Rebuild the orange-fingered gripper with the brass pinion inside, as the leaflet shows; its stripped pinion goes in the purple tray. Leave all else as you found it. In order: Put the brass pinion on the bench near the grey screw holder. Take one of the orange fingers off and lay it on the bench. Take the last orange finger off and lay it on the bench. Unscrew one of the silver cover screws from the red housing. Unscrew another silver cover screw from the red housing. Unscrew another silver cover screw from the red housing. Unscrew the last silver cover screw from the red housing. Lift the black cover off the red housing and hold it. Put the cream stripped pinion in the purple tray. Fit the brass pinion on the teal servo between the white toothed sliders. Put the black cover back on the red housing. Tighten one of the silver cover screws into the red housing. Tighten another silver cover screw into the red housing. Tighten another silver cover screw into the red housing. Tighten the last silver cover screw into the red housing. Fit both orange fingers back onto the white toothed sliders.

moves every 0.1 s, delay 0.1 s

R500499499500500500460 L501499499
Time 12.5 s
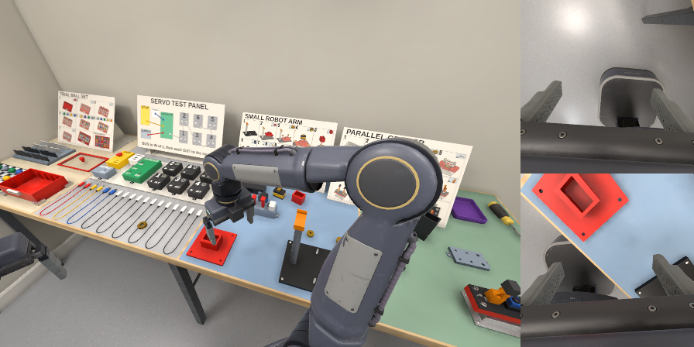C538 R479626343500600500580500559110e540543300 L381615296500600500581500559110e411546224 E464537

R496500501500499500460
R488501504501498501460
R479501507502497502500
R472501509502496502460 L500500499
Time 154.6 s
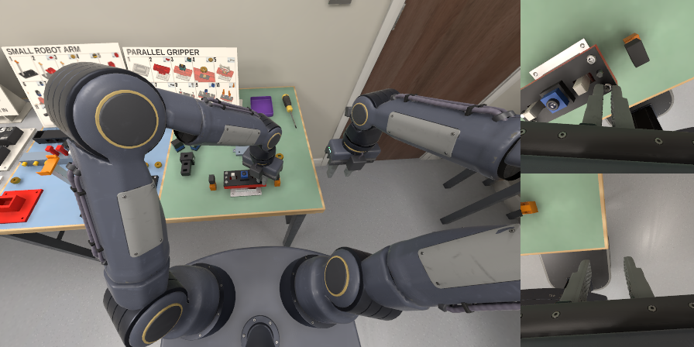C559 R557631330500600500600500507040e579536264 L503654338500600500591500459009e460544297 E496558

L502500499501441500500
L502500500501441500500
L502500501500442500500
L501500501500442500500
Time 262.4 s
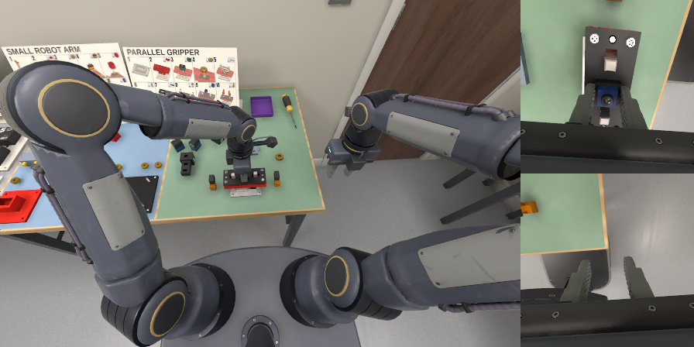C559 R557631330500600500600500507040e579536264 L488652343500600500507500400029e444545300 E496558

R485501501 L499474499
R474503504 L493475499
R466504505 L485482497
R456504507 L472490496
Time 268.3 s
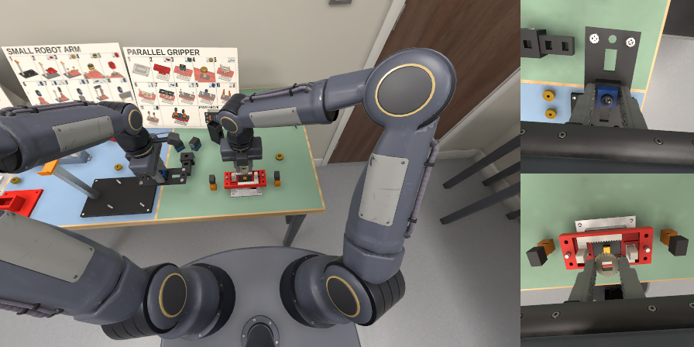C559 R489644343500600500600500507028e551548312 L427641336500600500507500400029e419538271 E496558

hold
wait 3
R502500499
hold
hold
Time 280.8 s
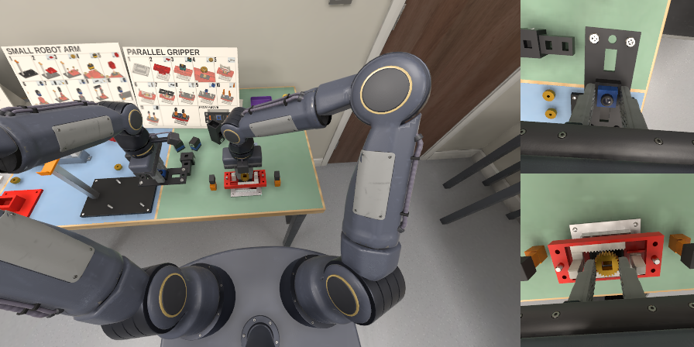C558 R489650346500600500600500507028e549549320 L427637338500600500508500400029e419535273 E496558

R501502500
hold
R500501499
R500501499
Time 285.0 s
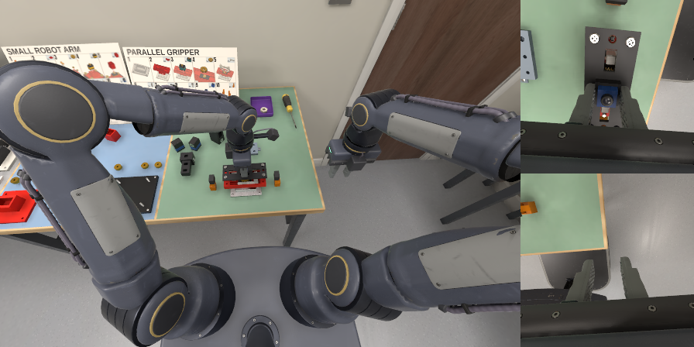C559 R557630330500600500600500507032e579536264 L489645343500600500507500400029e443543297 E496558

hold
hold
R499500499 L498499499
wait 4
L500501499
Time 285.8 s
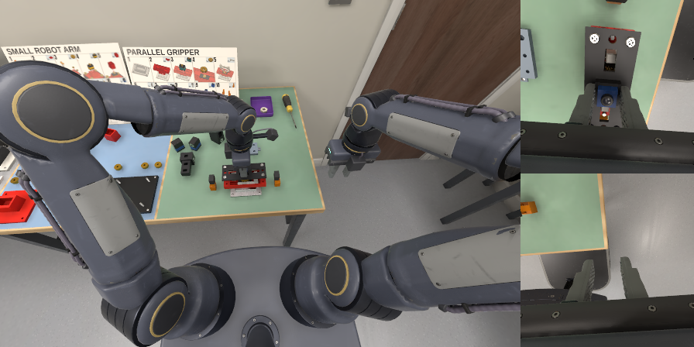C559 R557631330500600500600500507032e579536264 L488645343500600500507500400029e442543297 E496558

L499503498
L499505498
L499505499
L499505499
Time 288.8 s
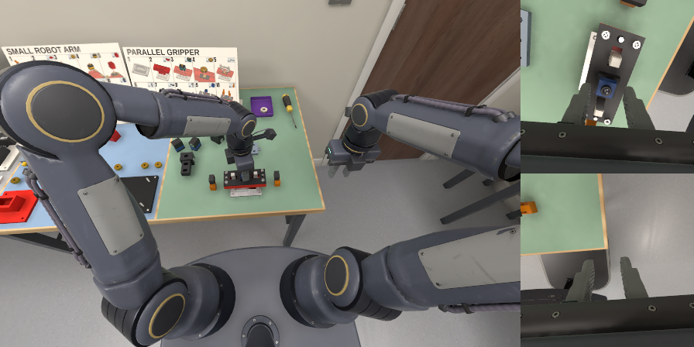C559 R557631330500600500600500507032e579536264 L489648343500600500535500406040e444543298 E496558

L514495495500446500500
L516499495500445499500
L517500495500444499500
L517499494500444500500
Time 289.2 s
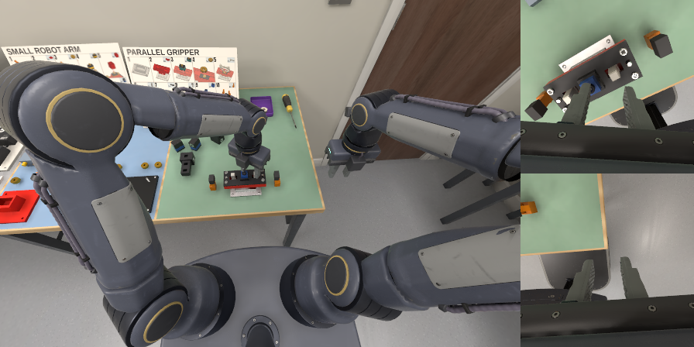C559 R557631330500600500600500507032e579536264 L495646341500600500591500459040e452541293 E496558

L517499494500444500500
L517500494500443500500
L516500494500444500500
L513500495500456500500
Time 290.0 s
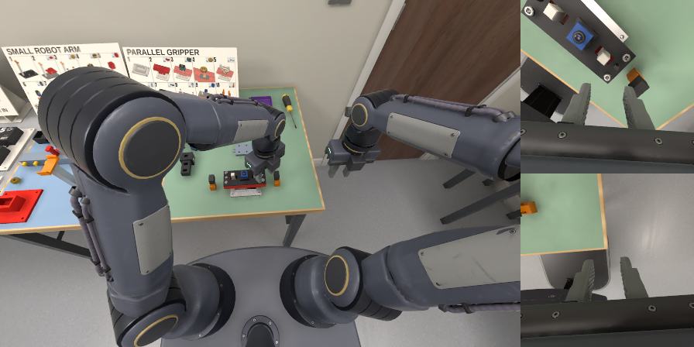C559 R557631330500600500600500507032e579536264 L505646338500600500575500566040e468540287 E496558

L499499499500500500500
hold
hold
L500507500500489500476
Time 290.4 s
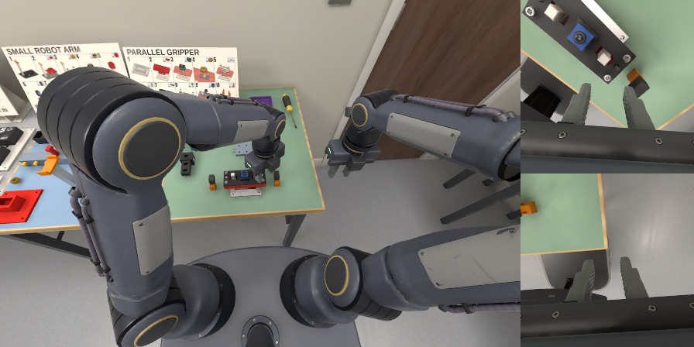C559 R557631330500600500600500507032e579536264 L505646338500600500575500566040e468540287 E496558

L500514500500478500500
L500518500500473500500
L500516501500474500500
L499511500500482500500
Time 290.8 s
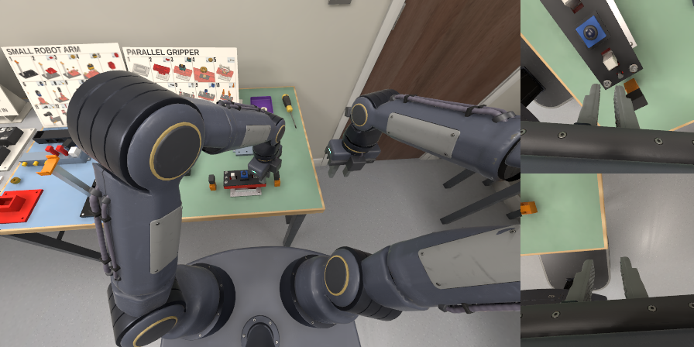C559 R557631330500600500600500507032e579536264 L505652339500600500551500586016e473542288 E496558

L499504500501492500500
L499501499
hold
L499499499500500499500
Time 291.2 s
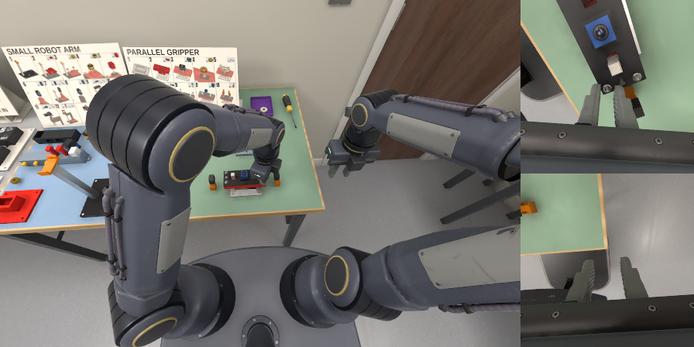C559 R557631330500600500600500507032e579536264 L505654339500600500541500591016e476543288 E496558

L499499499
L499499499500500500491
L500500499
hold
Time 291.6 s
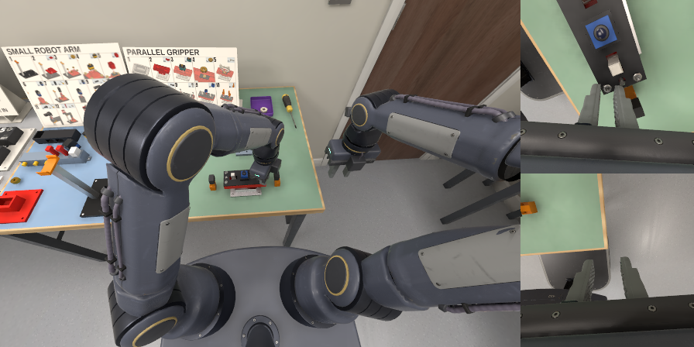C559 R557631330500600500600500507032e579536264 L505654339500600500540500591016e475543288 E496558

hold
hold
hold
L499499499500504500500
L499499499500524500500
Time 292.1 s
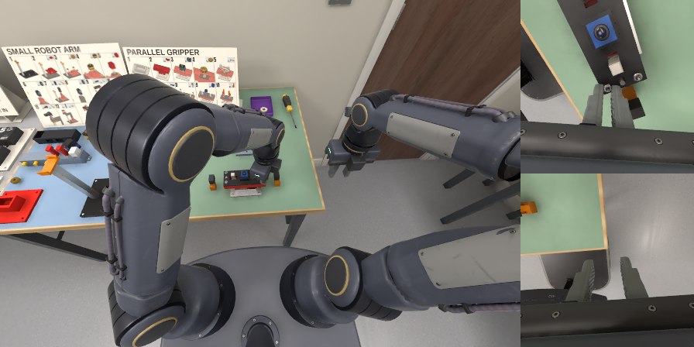C559 R557631330500600500600500507032e579536264 L505654339500600500540500591009e476543288 E496558

L498499498500545500500
L497499497500556499500
L496499498500560499500
L496499498500558500500
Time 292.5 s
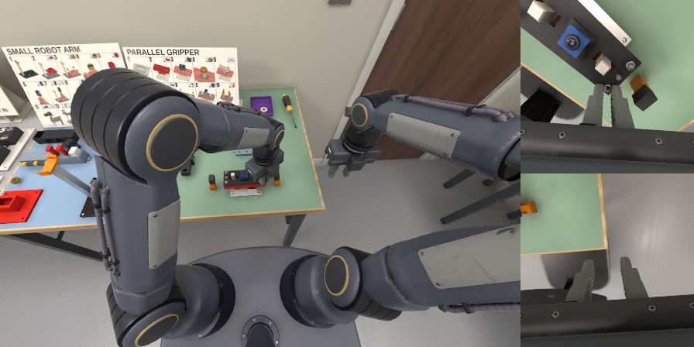C559 R557631331500600500600500507032e579536264 L505654338500600500583500556009e470543292 E496558

L496499499501558500500
L496499499500558500500
L496499500500559500500
L496499501500559500500
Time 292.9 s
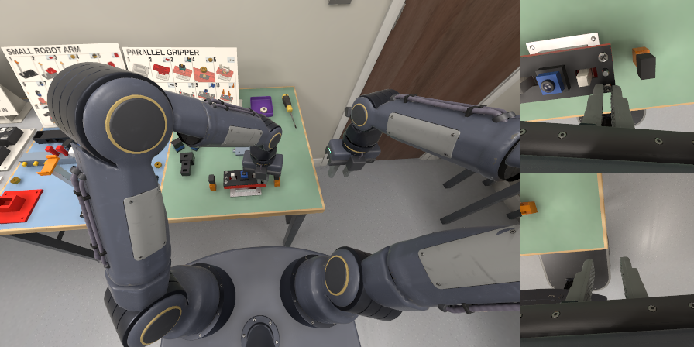C559 R557631330500600500600500507032e579536264 L503654338500600500597500474009e461543297 E496558

L496499501500555500500
L497499501500535500500
L498499500500513500500
hold
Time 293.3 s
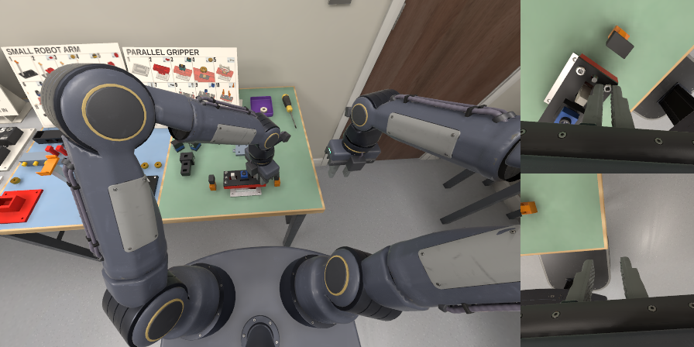C559 R557631330500600500600500507032e579536264 L503654338501600500555499416009e454546301 E496558

hold
L498499499501499501507
hold
hold
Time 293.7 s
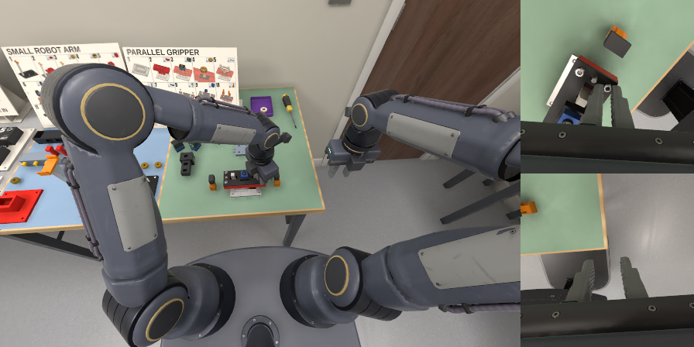C559 R557631330500600500600500507032e579536264 L503654339500600500552500415009e454546301 E496558

hold
L500500499500495500500
L501500498500475500500
L502499497500454499500
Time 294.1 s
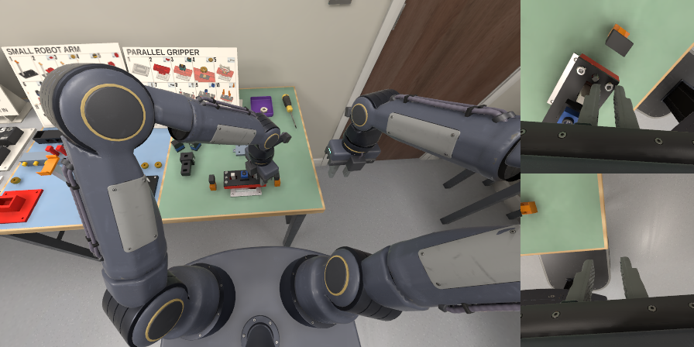C559 R557631330500600500600500507032e579536264 L502654339500600500555500416016e455545301 E496558

L502499497500444499500
L502499498500441500500
L502500499500441500500
L503499499500441500500
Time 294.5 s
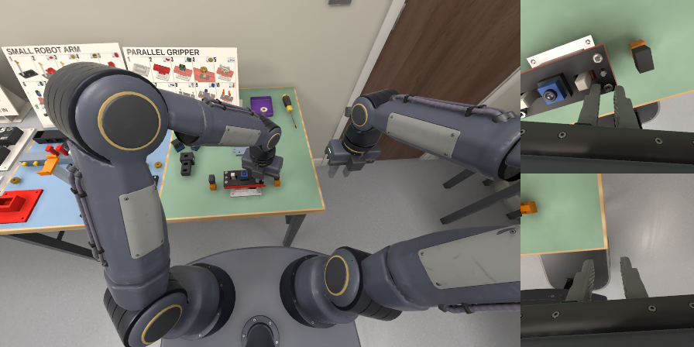C559 R557631330500600500600500507032e579536264 L503654338500600500597500476016e461543296 E496558

L503499500500442500500
L502499501500442500500
L501500501500441499500
L501500501500445499500
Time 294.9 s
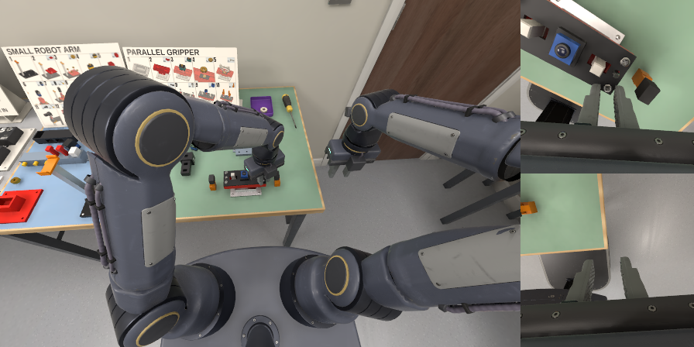C559 R557631330500600500600500507032e579536264 L505654338500600500581500558016e470542291 E496558

L501499501500466500500
L500499500
hold
hold
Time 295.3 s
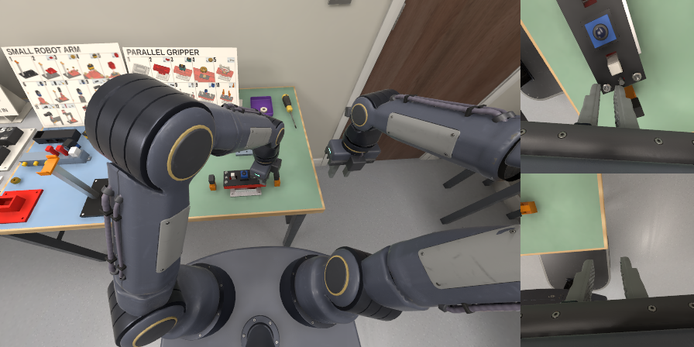C559 R557631330500600500600500507032e579536264 L505654339500600500540500592016e475543289 E496558

L499499499500500500490
hold
hold
hold
hold
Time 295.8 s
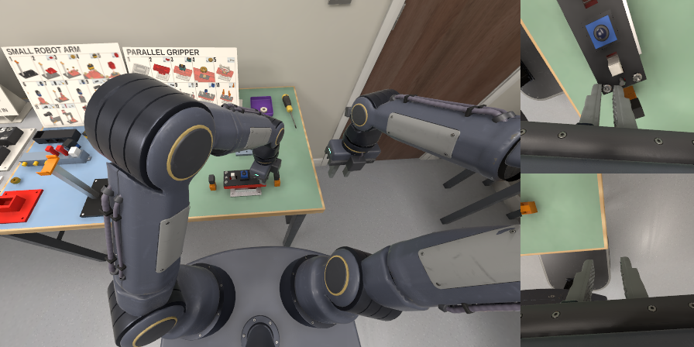C559 R557631330500600500600500507032e579536264 L505654339500600500540500592010e475543289 E496558

hold
L500500499501504500500
L499500498501524500500
L498500497500546500500
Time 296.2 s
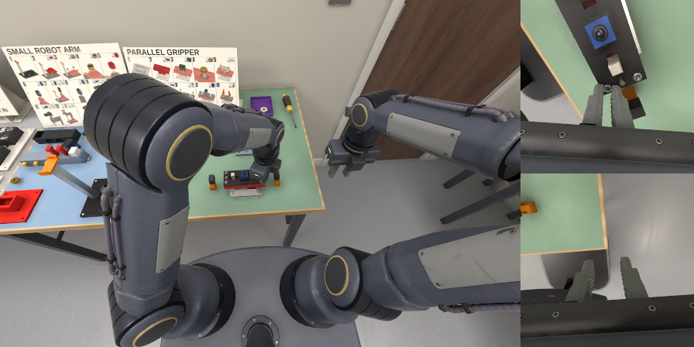C559 R557631330500600500600500507032e579536264 L505654339500600500546500589009e475543289 E496558

L497500497500557500500
L497500497500558500500
L496500498500559500500
L496500498499559500500
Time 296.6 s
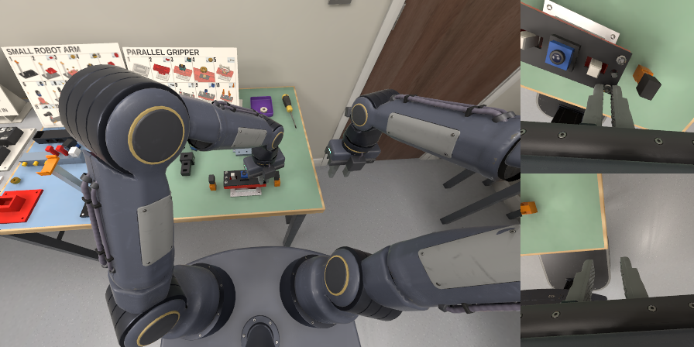C559 R557631330500600500600500507032e579536264 L504654338500600501596500527009e468542293 E496558

L496500499499558500500
L496500499500559500500
L496500500500558500500
L496500500500555501500
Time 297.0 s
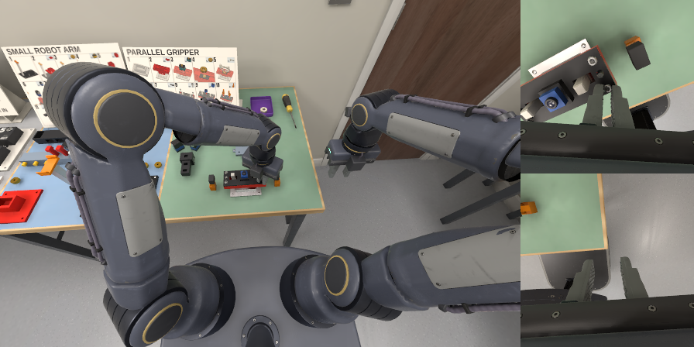C559 R557631330500600500600500507032e579536264 L503654338501600501583500444009e459544298 E496558

L497500500500534501500
hold
L498500499500501500500
hold
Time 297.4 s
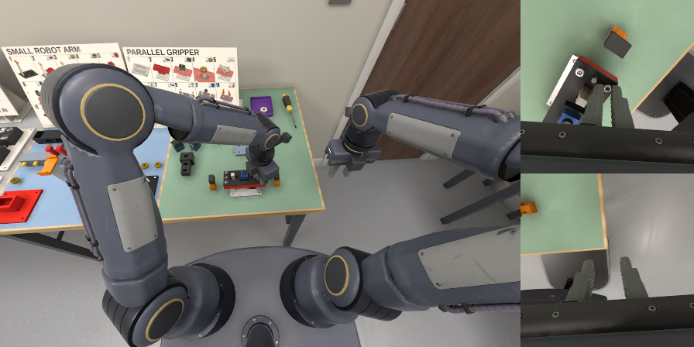C559 R557631330500600500600500507032e579536264 L503654339500600501553500415009e454546301 E496558

hold
L498500499499499501507
hold
hold
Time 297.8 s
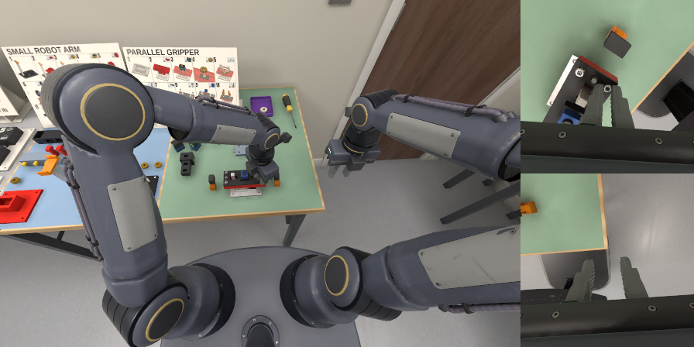C559 R557631330500600500600500507032e579536264 L503654339500600500553500415009e454546301 E496558

L498500499500499500500
L499499499500495500500
L501499498500475500500
L502499497500454500500
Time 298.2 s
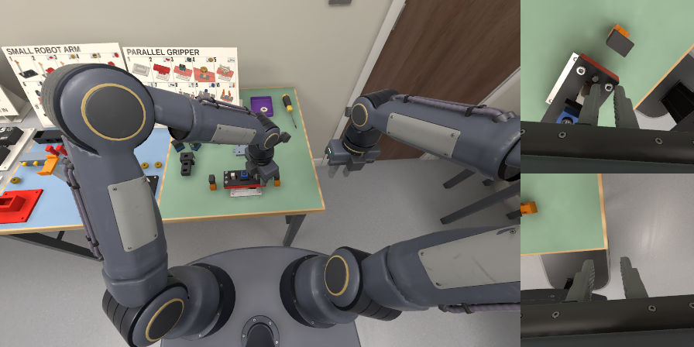C559 R557631330500600500600500507032e579536264 L502654338500600500559500419016e454546301 E496558

L502499497500444500500
L502499498500442500500
L503500499500441500500
L503500499500441500500
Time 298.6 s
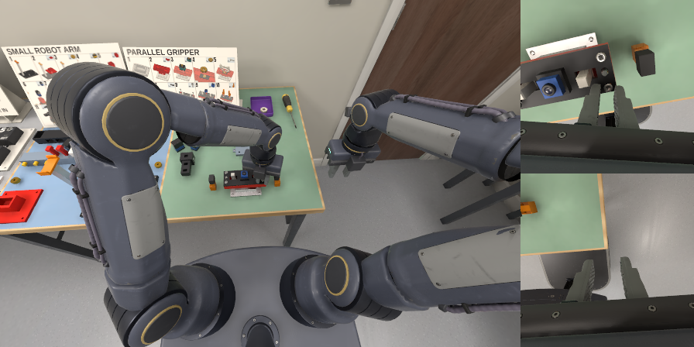C559 R557631330500600500600500507032e579536264 L504654338500600500599500487016e461543297 E496558

L502499500500440500500
L502499501501442500500
L502499501501442500500
L501499501500446500500
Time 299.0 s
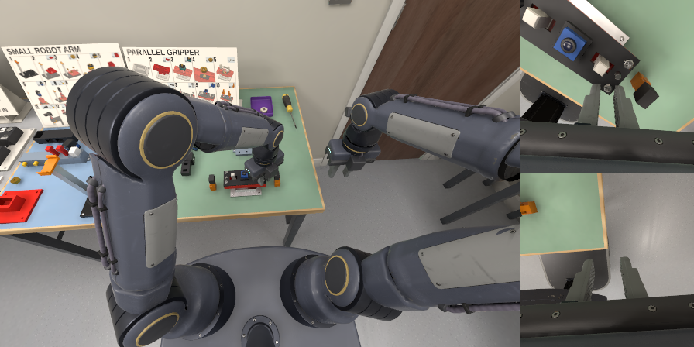C559 R557631330500600500600500507032e579536264 L505654338500600500574500568016e470542291 E496558

L500499501500466500500
L500500500500487500500
L499500499
hold
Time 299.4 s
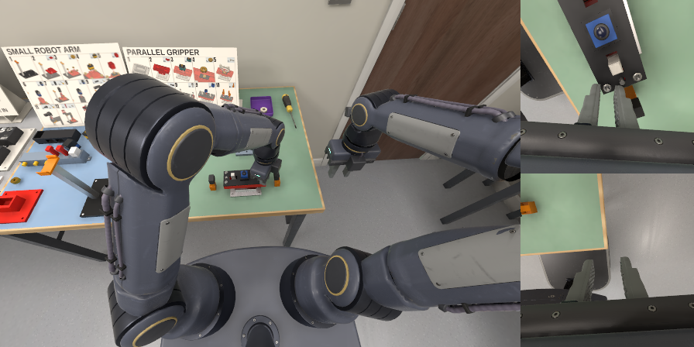C559 R557631330500600500600500507032e579536264 L505654339500600500539500592016e475543289 E496558

hold
hold
L499499499500501500490
hold
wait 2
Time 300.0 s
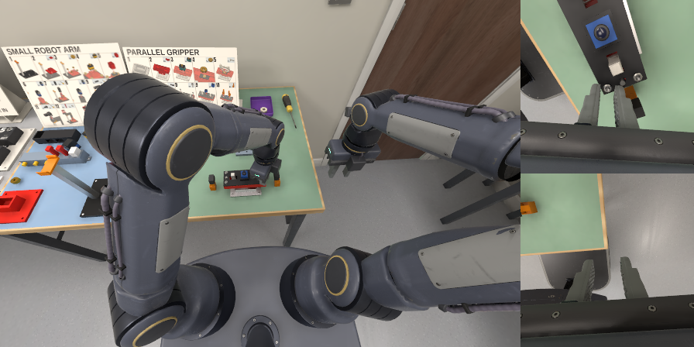C559 R557631330500600500600500507032e579536264 L505654339500600500540500591016e475543289 E496558

hold
hold
L499500498500513500500
L499500497500536500500
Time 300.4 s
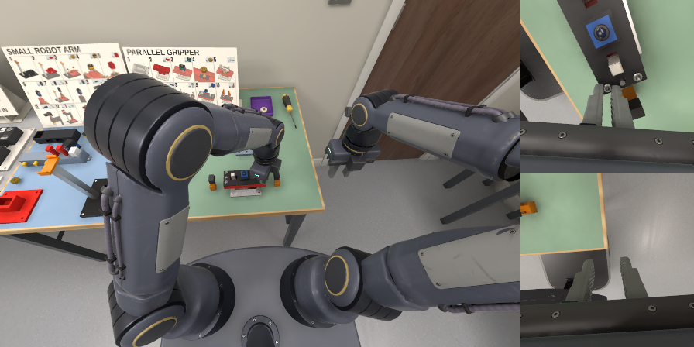C559 R557631330500600500600500507032e579536264 L505654339500600500541500591009e475543289 E496558

L498500497500552500500
L497500497500558499500
L497500497500557499500
L497500498500558500500
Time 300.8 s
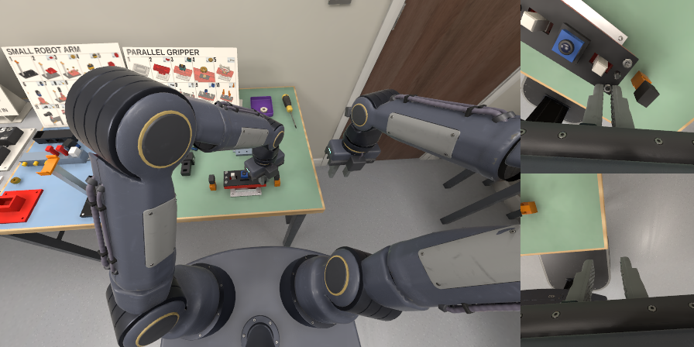C559 R557631330500600500600500507032e579536264 L504654338500600500588500547009e468542292 E496558

L496500498500558500500
L496500499500559500500
L496500500500559500500
L497500500500558501500
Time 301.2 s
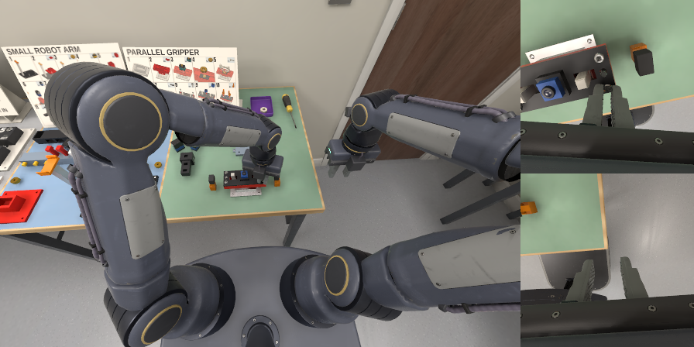C559 R557631330500600500600500507032e579536264 L503654338501600501596500473009e460544297 E496558

L497500500500546501500
L498500500500522500500
L498500499500506500500
hold
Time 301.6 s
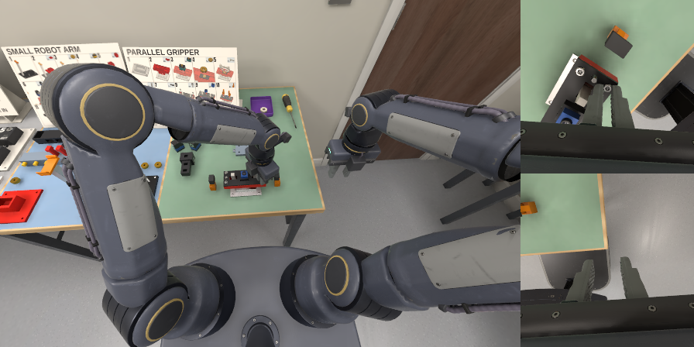C559 R557631330500600500600500507032e579536264 L503654338501600500554500416009e454546301 E496558

hold
L499500499500500501507
hold
L499500499500499500500
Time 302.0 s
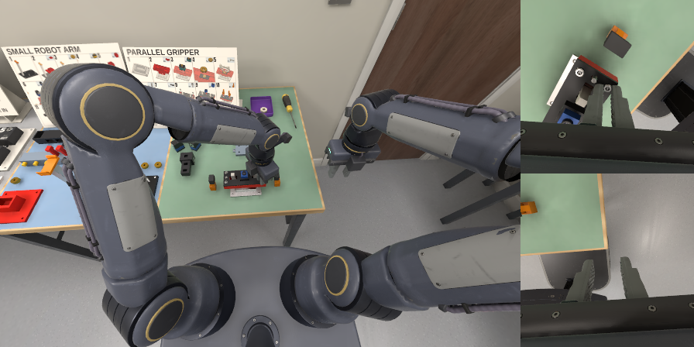C559 R557631330500600500600500507032e579536264 L503654339500600501553500415009e454546301 E496558

hold
L499499499
hold
L500499499500487500500
L501499498500464500500
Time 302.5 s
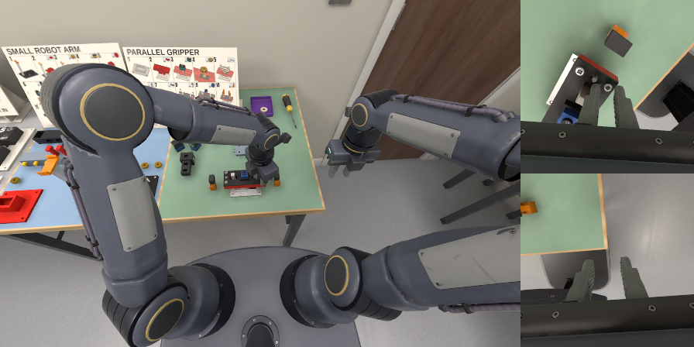C559 R557631330500600500600500507032e579536264 L503654338500600500553500415016e454545301 E496558

L502499497500447500500
L503499497500443500500
L503500498500441499500
L502500499500442499500
